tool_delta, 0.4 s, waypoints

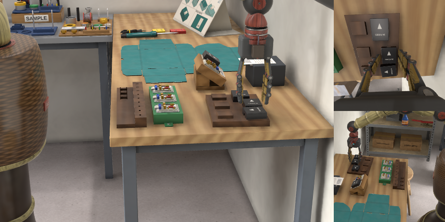R 246 547 1529, 0 100 0, 100 0 4, 58. Base. Camera 603, 0 36 93, 100 1 0

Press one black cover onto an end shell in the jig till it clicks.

R500500509500500500460 B500500500
